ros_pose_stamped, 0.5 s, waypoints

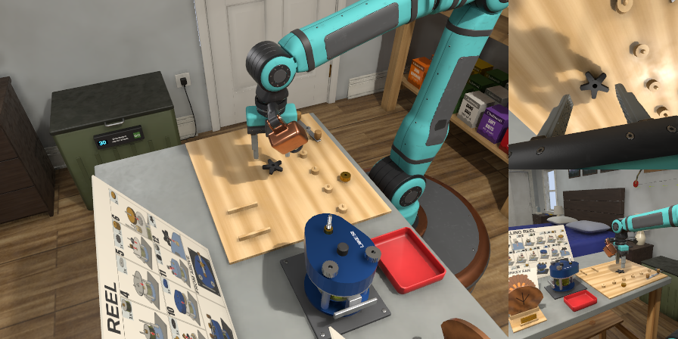R 488 22 912, 0 0 -100, -96 28 0, 65. Camera 750 708 1510, -22 -71 -66, -94 33 -4
pose: {position: {x: 0.4885, y: 0.0215, z: 0.9124}, orientation: {x: -0.600, y: 0.800, z: 0.000, w: 0.002}}
gripper: {position: 0.0647}

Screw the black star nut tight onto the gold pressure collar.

pose: {position: {x: 0.4886, y: 0.0213, z: 0.8732}, orientation: {x: -0.600, y: 0.800, z: 0.002, w: -0.002}}
